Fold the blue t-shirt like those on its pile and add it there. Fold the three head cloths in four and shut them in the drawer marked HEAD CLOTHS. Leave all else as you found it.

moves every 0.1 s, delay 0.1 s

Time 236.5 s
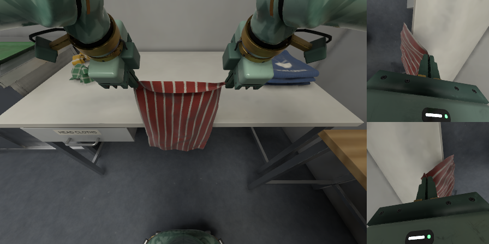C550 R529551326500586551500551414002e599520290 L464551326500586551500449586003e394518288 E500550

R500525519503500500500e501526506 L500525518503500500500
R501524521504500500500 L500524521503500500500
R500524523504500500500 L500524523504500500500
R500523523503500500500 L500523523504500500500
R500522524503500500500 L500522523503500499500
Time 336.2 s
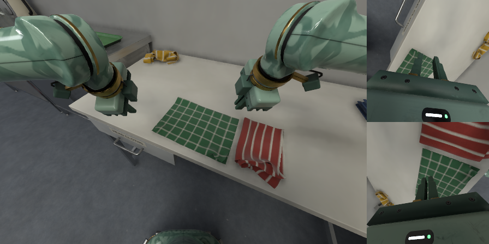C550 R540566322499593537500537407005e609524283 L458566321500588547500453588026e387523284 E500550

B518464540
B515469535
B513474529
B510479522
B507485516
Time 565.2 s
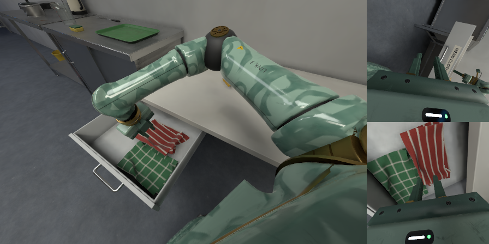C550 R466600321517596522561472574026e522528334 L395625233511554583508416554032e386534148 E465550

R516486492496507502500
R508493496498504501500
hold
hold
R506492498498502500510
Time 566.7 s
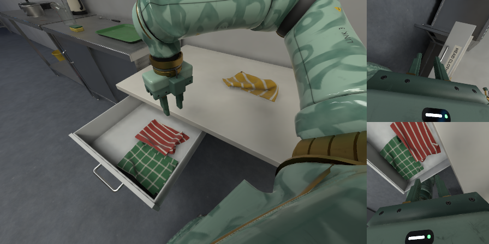C550 R492563319501600501581498559036e562510333 L395625233511554583508416554032e386534148 E465550

R514480508499502501500
R507489504499501500500
hold
hold
R501500500
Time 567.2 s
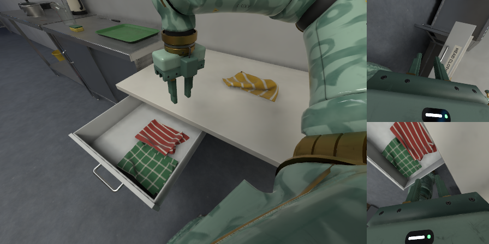C550 R496558321500600499582500558036e567509332 L395625233511554583508416554032e386534148 E465550

hold
L500499501
L499498503501499499500
L498495506502497498500
L496493510504496497500
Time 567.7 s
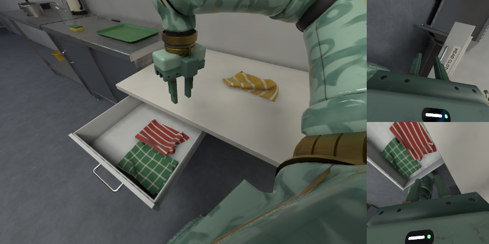C550 R496558321501600499582500558036e567509332 L395624234511553584505415553032e386534148 E465550

L495491514505494496500
L493489517506493496500
L492487519507492495500
L490485521507490493500
L489482524508489492500
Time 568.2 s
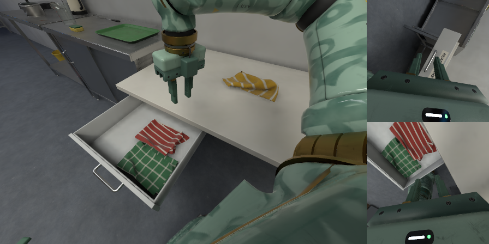C550 R496558321501600499582500558036e567509332 L391618243503543590490410543032e385538149 E465550

L487480526509488492500
L485478527510488491500
L484477527511487489500
L483476527511486488500
L483476527510486487500
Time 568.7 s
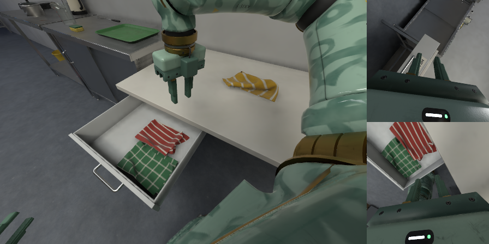C550 R496558321501600499582500558036e567509332 L383606258488527596465409521032e384544152 E465550

L483476527509485486500e495511510
L483477526509485485500e494511514
L484477526508486485500e493509516
L486480525507487484500e493509517
L488481525505487482500e493508518
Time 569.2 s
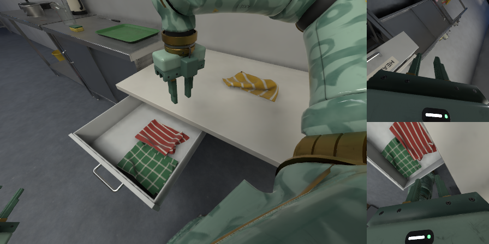C550 R496558321501600499582500558036e567509332 L374594272470518594439421495032e381549159 E465550

L492483524504488481500e492505520
L496485523502489481500e492503522
L500487523500491481500e492501523
L505489521498492481500e492498523
L508491519496493482500e493497525
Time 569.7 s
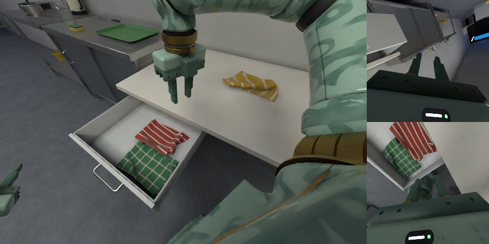C550 R496558321501600499582500558036e567509332 L372587285460528587418447480032e377551170 E465550

L508493516493494484500e493493523
L505496512490495487500e494491523
L501499508487494489500e495490523
L497501503484494492500e496489522
L493501497481495495500
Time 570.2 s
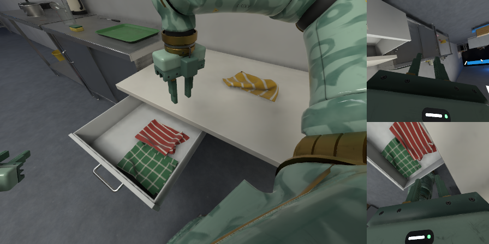C550 R496558321501600499582500558036e567509332 L374585291460553575410462479032e373546182 E465550

L490501491479496496500
L488500487477497497500
L489499484477498497500
L492496482477500497500
L496492481477503496500e500481513
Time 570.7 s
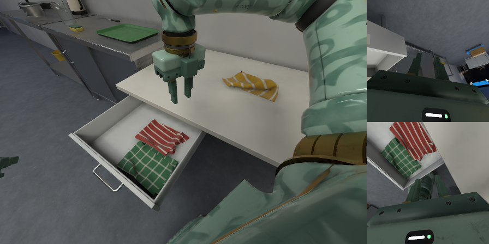C550 R496558321501600499582500558036e567509332 L368585284461580546408461491032e372539189 E465550

L499489481478505495500e500480511
L503487482480507494500e501481511
L506485484482508492500
L508482485484509492500
L509481486486511492500
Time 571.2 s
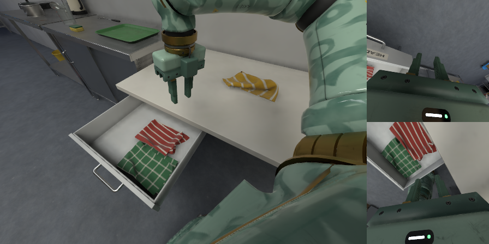C550 R496558321501600499582500558036e567509332 L370578276476595519405472516032e373529194 E465550

L510481488488511492500
L510481489489511492500
L510482490491511493500
L510483491493510493500
L509484493495509494500
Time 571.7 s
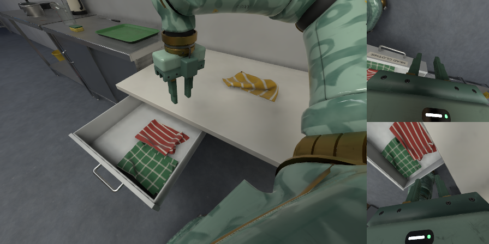C550 R496558321501600499582500558036e567509332 L375568270491599505408490539032e374523196 E465550

L507485494496508495500
L506487495497507495500
L505490496497505496500
L504493498498504498500
L502496499499502499500
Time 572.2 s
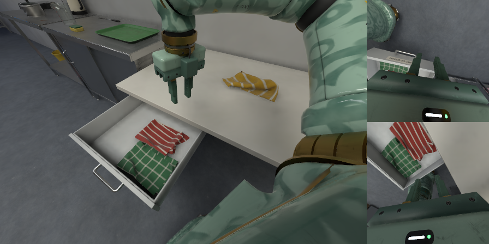C550 R496558321501600499582500558036e567509332 L378562268499600500413499550032e375520197 E465550

L501498499
hold
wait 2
B501499494
B503497485
B504496477
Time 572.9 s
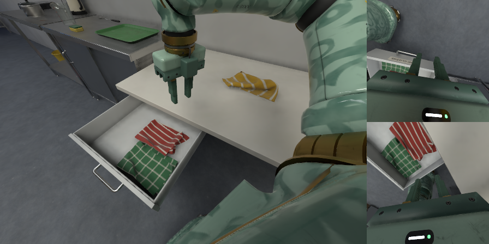C550 R496558321501600499582500558036e568509332 L378562268500600500414500550032e375520199 E465550

B505494469
B507493460
B508491452
B509490445
B510489439
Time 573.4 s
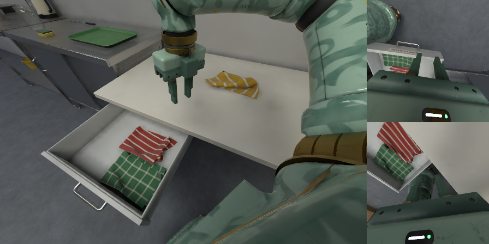C550 R496558321501600499582500558036e570509331 L378562268500600500414500550032e375520201 E465550

B511488433
B511486428
B512486423
B513485420
B513485418
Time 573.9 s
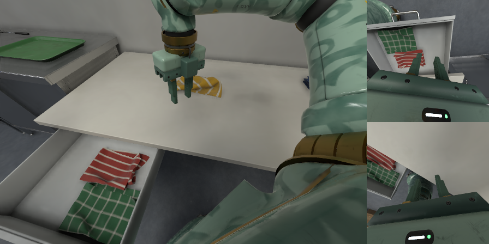C550 R496558321501600499582500558036e571509331 L378562268500600500414500550032e375520203 E465550

B513484417
B513484416
B514485417
B513485418
B513485421
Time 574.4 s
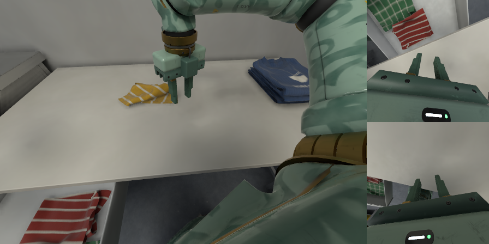C550 R496558321501600499582500558036e571509331 L378562268500600500414500550032e375520202 E465550

R501499499 B512486425
B511487428
B511488433
B510489439
B509490446
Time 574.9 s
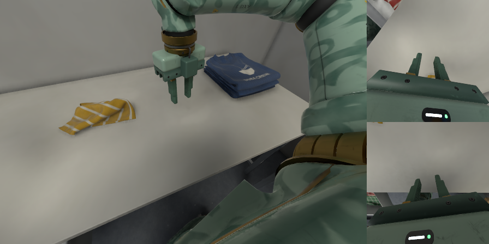C550 R496558321500600499582500558036e570509331 L378562268500600500414500550032e375520201 E465550

B508491453
B507493461
B505494469
B504496477
B502498486
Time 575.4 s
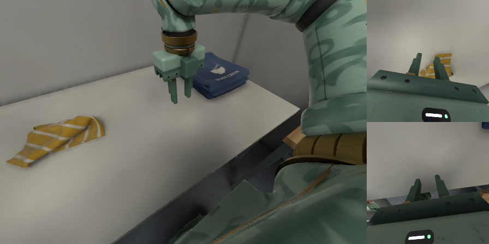C550 R496558321501600499582500558036e568509332 L378562268500600500414500550032e375520198 E465550

hold
hold
hold
hold
hold
E510500
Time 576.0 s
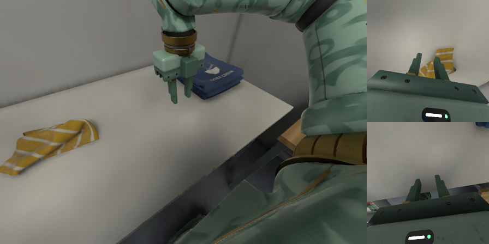C550 R496558321501600499582500558036e567509332 L378562268500600500414500550032e375520197 E465550

E535500
E568500
E596500
E609500
E601500
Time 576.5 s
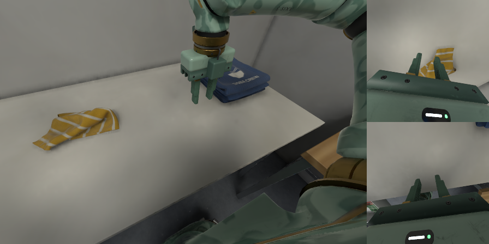C550 R521558318500600499595500532036e592509308 L393562300500600500431500573032e370520233 E482550

E575500
hold
hold
hold
hold
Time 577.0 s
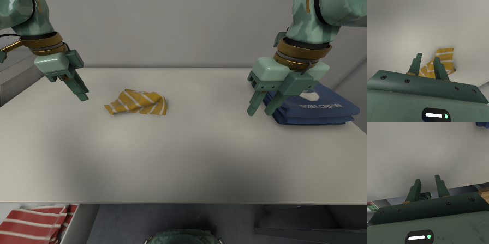C550 R547558306500600499600500501036e612509274 L420562329500600500458500591032e377520273 E500550

hold
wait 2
L497500507500497500504
L494502517500494500500
L491507527500489500500
L488511533500486500500
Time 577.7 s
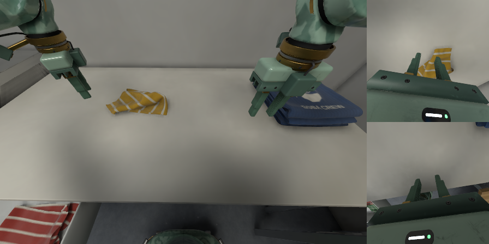C550 R548558306500600499600500500036e612509274 L419562334500600500452500588036e380521277 E500550

L488516534500485500500
L489519532500484500500
L490522529501484500500
L491525525501485500500
L492530521501490500500
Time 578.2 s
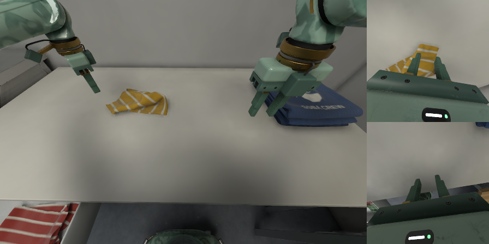C550 R548558306500600499600500500036e612509274 L413572351501600499430501571036e388526286 E500550

L493533518
L495530513
L497522507
L498512502
hold
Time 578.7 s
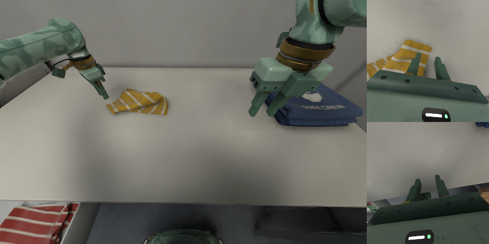C550 R548558306500600499600500500036e612509274 L410587359501600499425501567036e391533289 E500550

hold
L500499500
hold
hold
L501503499
L501508499
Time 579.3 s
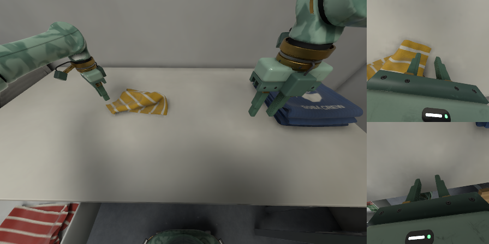C550 R548558306500600499600500500036e612509274 L410587359501600500425501567036e391533289 E500550

L500513499
L500516499
L500514498
L500510498
L500504499
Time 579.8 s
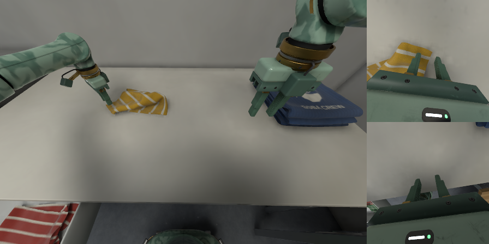C550 R548558306500600499600500500036e612509274 L410594358501600499425501567036e391537289 E500550

L500501500
hold
hold
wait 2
L500502499
L500506499
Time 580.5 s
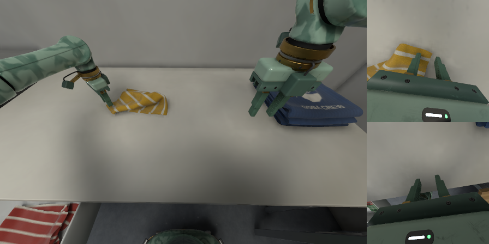C550 R548558306500600499600500500036e612509274 L410596358501600500426501567036e391537289 E500550

L500508499
L500507500
L500505500
L500503499
L500503499
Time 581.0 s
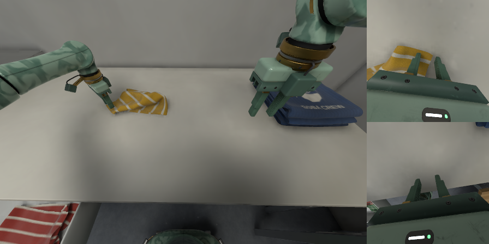C550 R548558306500600499600500500036e612509274 L410599359501600500426501567036e391539289 E500550

hold
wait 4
L500503499499501500493
hold
L499502499500500501493
hold
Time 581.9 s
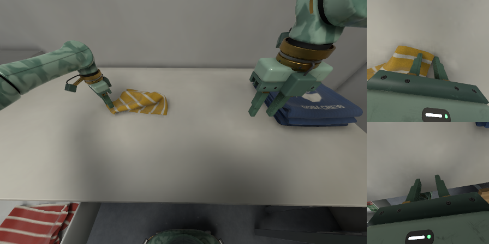C550 R548558306500600499600500500036e612509274 L410598358501600499426501567022e391539290 E500550

L499503500500500500493
L499503500500500500500
L499502499500500501494
hold
L499503500500500500497
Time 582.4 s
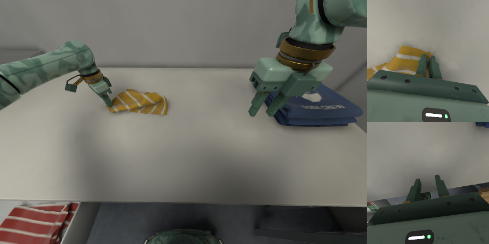C550 R548558306500600499600500500036e612509274 L410598358501600499426501567010e391539289 E500550

hold
L499503499500500500497
hold
hold
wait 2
L500502499500500501504
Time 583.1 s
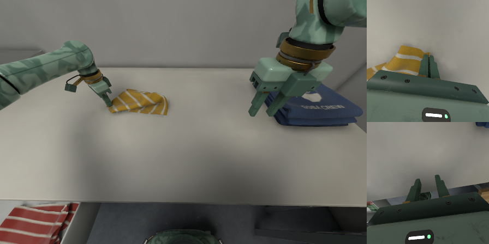C550 R548558306500600499600500500036e612509274 L410598359501600499426501567002e391539289 E500550

hold
L499503499
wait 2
L499497499500501500500
L500490498500502500500
L500480497500503500500
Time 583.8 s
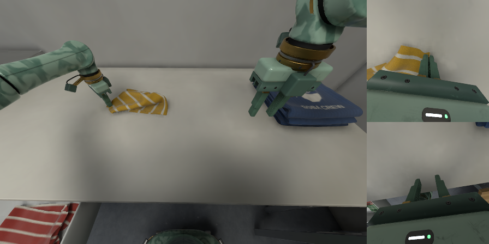C550 R548558306500600499600500500036e612509274 L410598358501600500426501568003e390538289 E500550

L500473496500504500500
L500476497500504500500
L500483498
L500491499
hold
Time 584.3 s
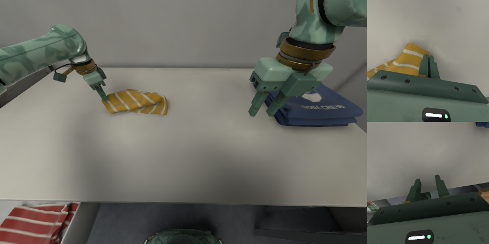C550 R548558306500600499600500500036e612509274 L410587357500600500430501572003e390534288 E500550

hold
hold
hold
L504492498501503500500
L509483497502506501500
L515472496504508501500
